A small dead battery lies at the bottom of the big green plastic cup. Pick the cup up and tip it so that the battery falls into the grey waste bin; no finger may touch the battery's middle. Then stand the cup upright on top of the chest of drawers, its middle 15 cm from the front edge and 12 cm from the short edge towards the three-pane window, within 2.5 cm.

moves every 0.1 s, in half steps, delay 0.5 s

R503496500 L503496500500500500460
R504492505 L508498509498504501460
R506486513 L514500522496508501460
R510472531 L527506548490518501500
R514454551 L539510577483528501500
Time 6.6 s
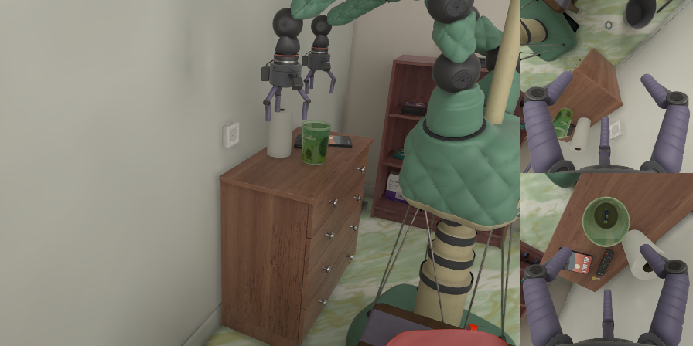C522 R557583667500600500427500431102e635485648 L518573539500600500427500431102e586459521

R520436573 L550514599479536502460
R524420590 L555516611476542502467
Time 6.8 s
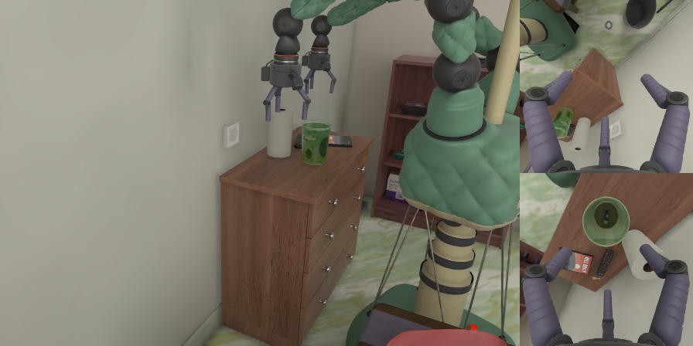C522 R557583667500600500427500431102e635485648 L518573539500600500427500431102e586459521

R526410601 L559520615476542502500
R526406604 L558522618476544502500
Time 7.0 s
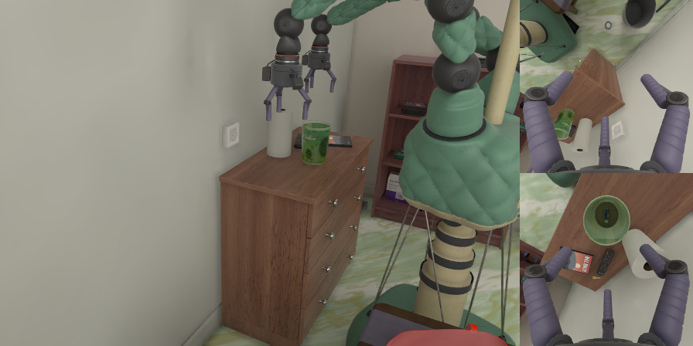C522 R557582669500600500427500431102e635485648 L519574541500600499425499433101e586459522

R523412598 L560524620477542501500
R523424586 L558524618477542501500
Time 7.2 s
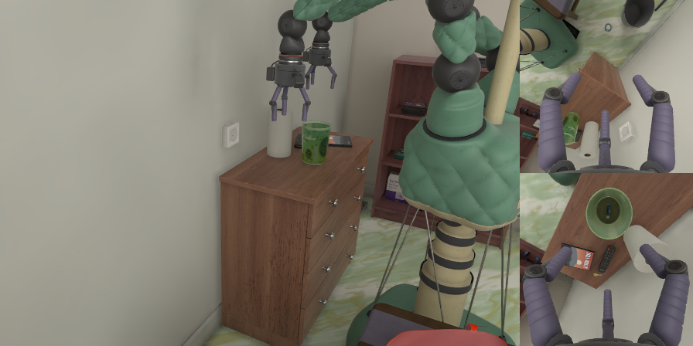C522 R559578673500600500427500431102e636484649 L523575548499600493420495440074e586459523

R520440567 L558526618477542501500
R516456547 L558526618476544502500
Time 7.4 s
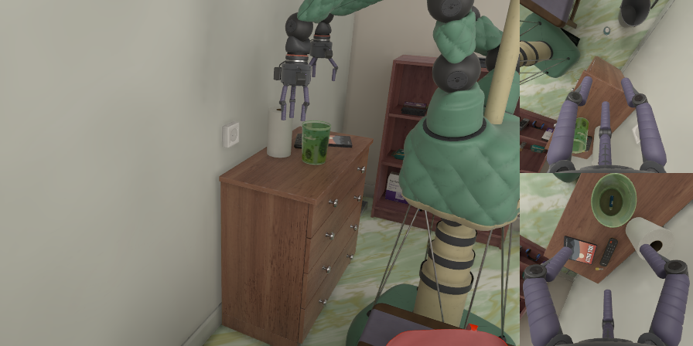C522 R560571681500600500427500431102e639483651 L527577557497599486413491452051e585459527

R510474528 L558528621476544502500
L557528620476542502500
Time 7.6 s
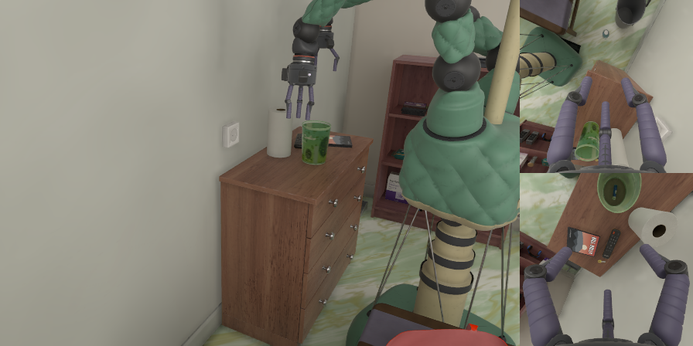C522 R562563690500600500427500431102e641484654 L532579568494598479408487464051e583460533

R503494503 L557528620477542501500
L557528617477542501500
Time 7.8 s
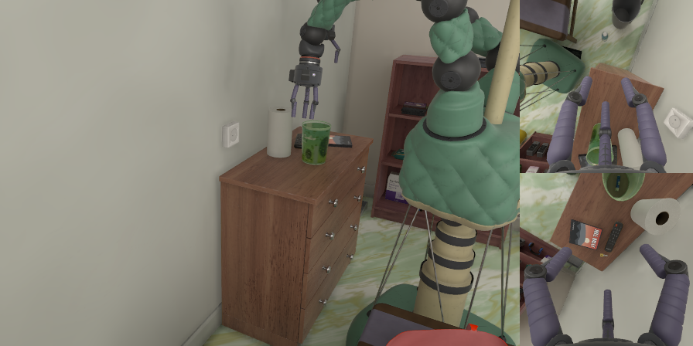C522 R564557698500600500427500431102e641485656 L537581578491596473404484477051e580462540

R503496497 L556530615477544501500
L555530614476542502500
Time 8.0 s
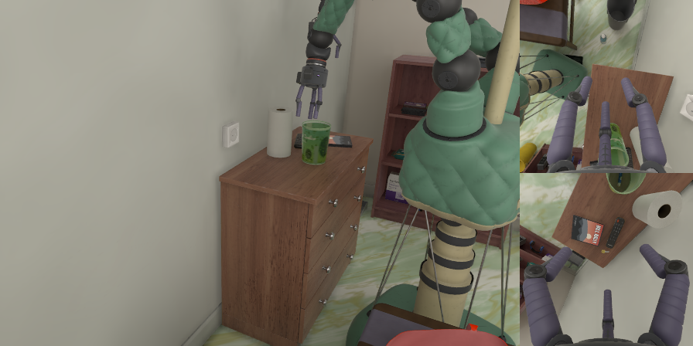C522 R565553702500600500427500431102e641486657 L542584588486593467402483491051e579464550

L552532611476542502500
L551530609477542501500
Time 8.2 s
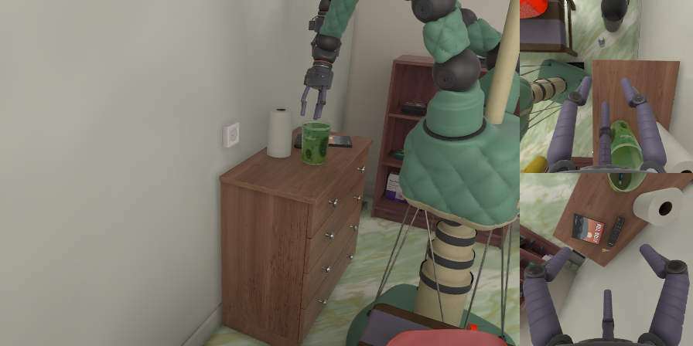C522 R565553703500600500427500431102e641487658 L547587599481591462402482505051e578467561

L550530605477544501500
L547530602477544501500
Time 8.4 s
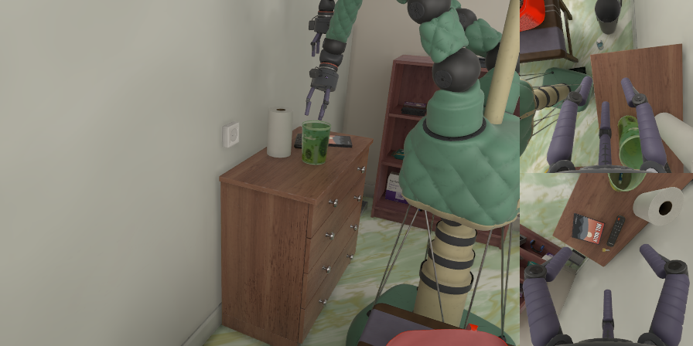C522 R565553703500600500427500431102e641487658 L552589609476588458403482519051e579471572

L546530597476544502500
L544530592477542501500
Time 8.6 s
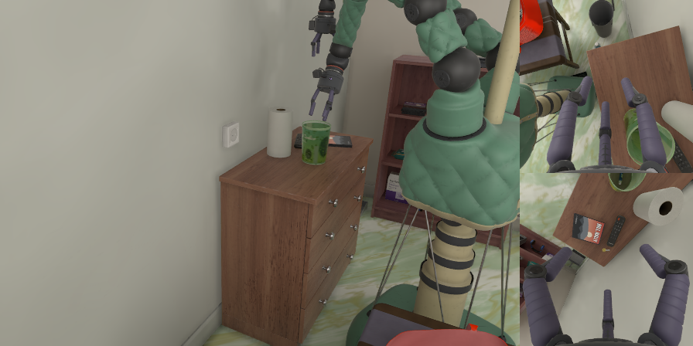C522 R565553703500600500427500431102e641487658 L556592619470584455407484532051e581475583

L536524577480536501500
L527518556486528502500
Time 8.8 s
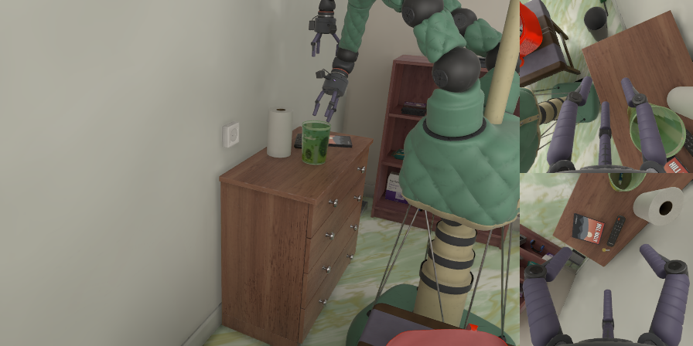C522 R565553703500600500427500431102e641487658 L561595628464581453412486545051e585481593

L516510534493518501500
hold
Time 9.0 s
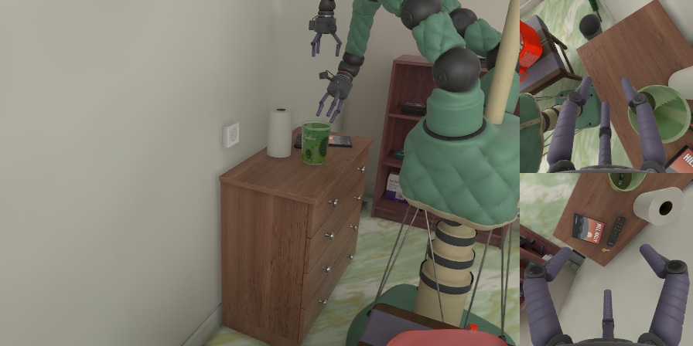C522 R566553703500600500427500431102e641487658 L565598637457577453418490557051e590486602

L501498504500502500500
hold
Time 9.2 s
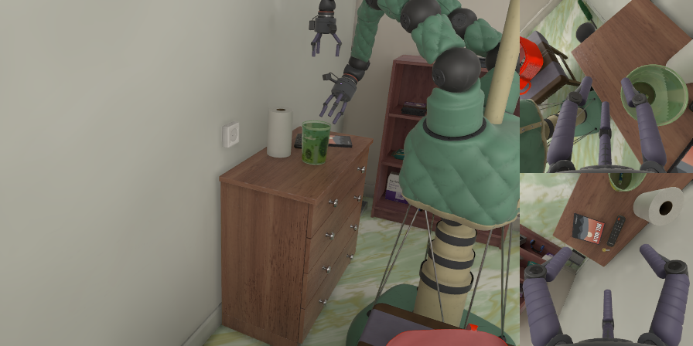C522 R566553703500600500427500431102e641487658 L569600645451573453426494567051e595492610

hold
hold
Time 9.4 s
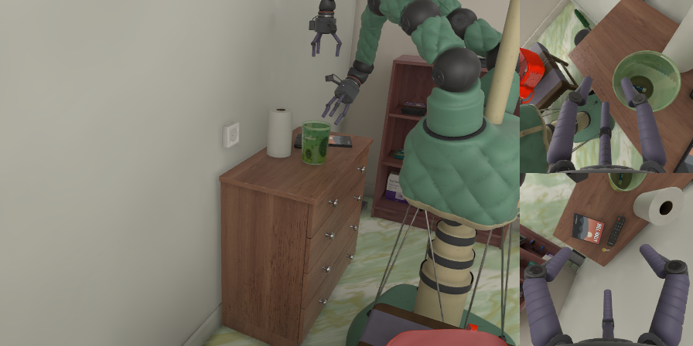C522 R566553703500600500427500431102e641487658 L571602650447571454432497573051e599497615

hold
R502496496 L502496496
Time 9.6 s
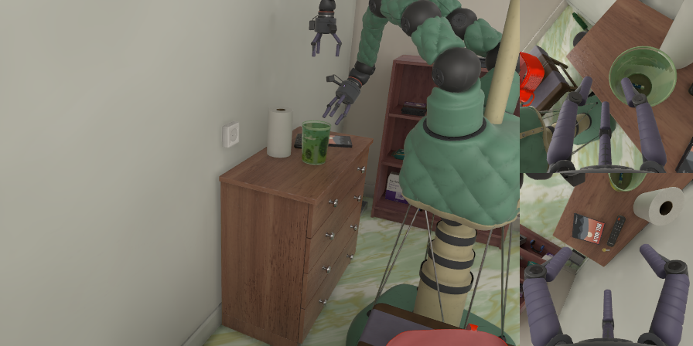C522 R566553703500600500427500431102e641487658 L571603651446571454433497575051e600498616

R502494496 L500494494
hold
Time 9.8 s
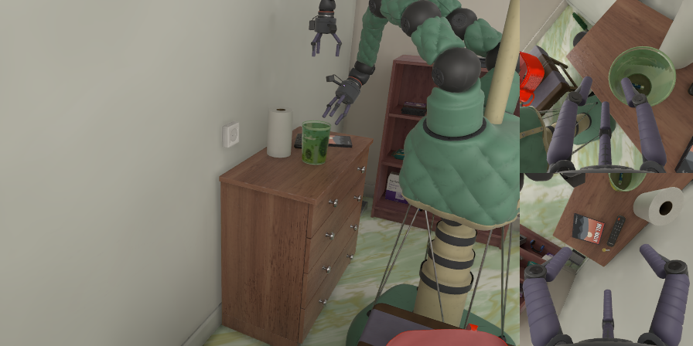C522 R566553703500600500427500431102e641487658 L571603652446571454433497574051e600498616

R502494496
hold
R502496496
hold
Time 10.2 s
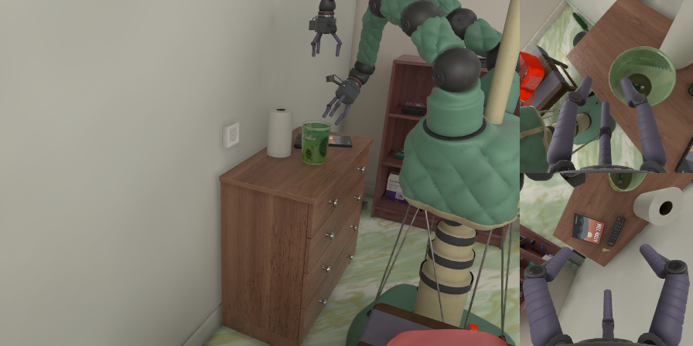C522 R566553703500600500427500431102e641487658 L571603651446571454433497574051e600498616

L500498497
L499506496
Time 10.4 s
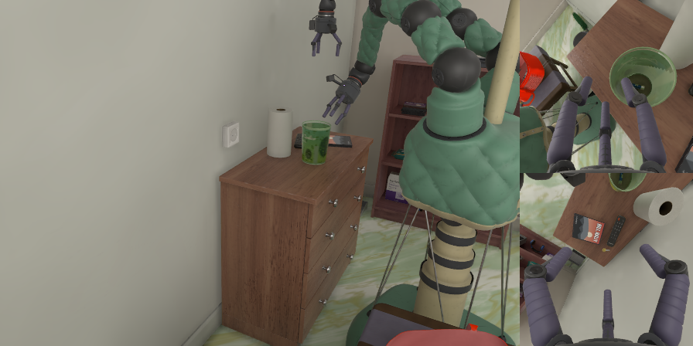C522 R566552703500600500427500431102e641487658 L571602651446571454433497574051e600498616

L498520494
L492540491
L488558489
L486568486
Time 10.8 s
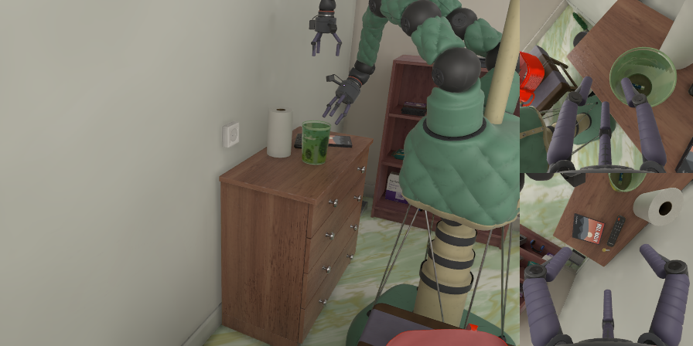C522 R566552703500600500427500431102e641487657 L571602651446571454433497574051e600498616

L486570486
L490556488
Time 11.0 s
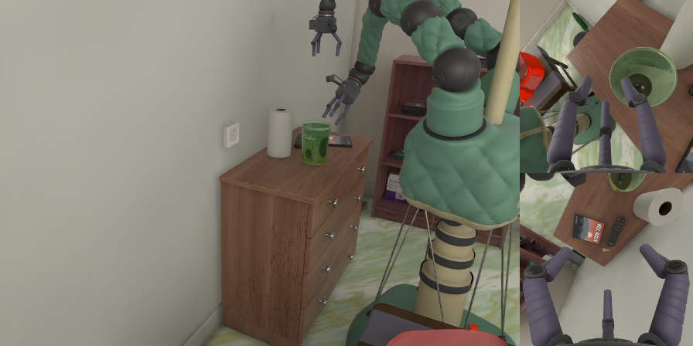C522 R566552703500600500427500431102e641487657 L571603651446571454433497574051e600498616

L492540491
L496520495501502502500
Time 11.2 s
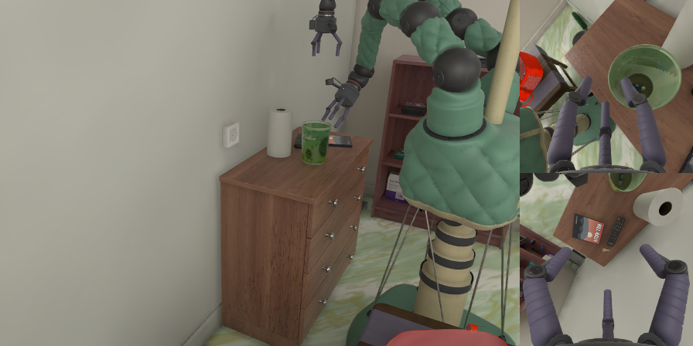C522 R566552703500600500427500431102e641487657 L570607650446571454433497574051e599500617

hold
hold
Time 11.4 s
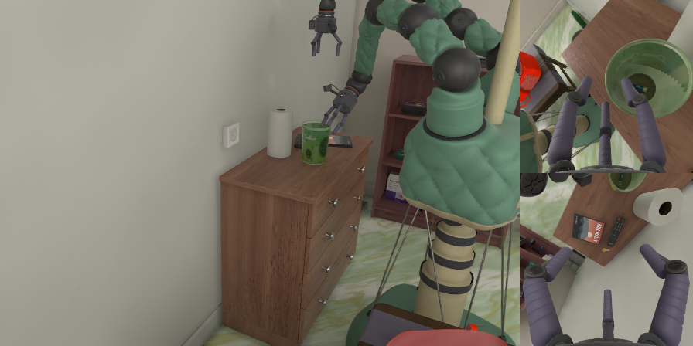C522 R566552703500600500427500431102e641487657 L569613649446571454433498574051e598504618

L500496497500500500460
L500496497500500500460
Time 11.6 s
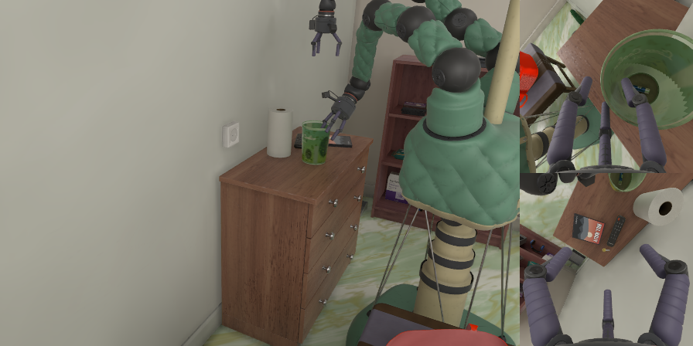C522 R566552703500600500427500431102e641487657 L568618648446571454433498574051e597508619

L500496497500500500460
hold
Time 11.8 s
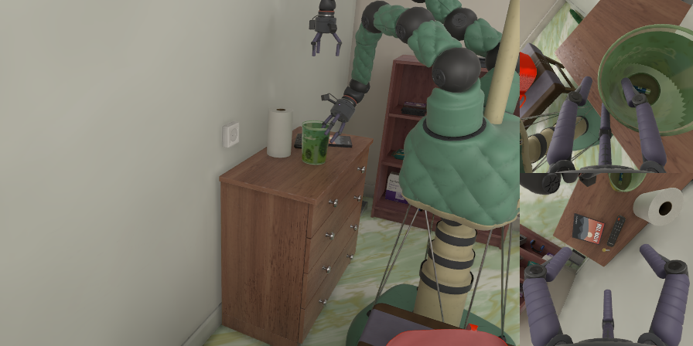C522 R566552703500600500427500431102e641487657 L568620648446571454433497575051e596510619

L502496499500500500461
hold
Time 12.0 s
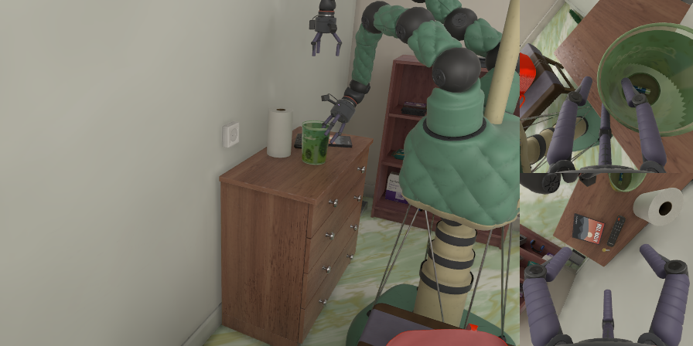C522 R566552703500600500427500431102e641487657 L568620648446570454434497575051e596510619

hold
hold
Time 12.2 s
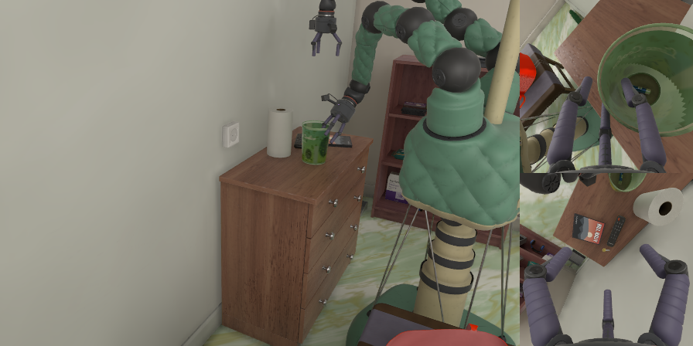C522 R566552703500600500427500431102e641487657 L567620648446570454434497575046e596510619

hold
hold
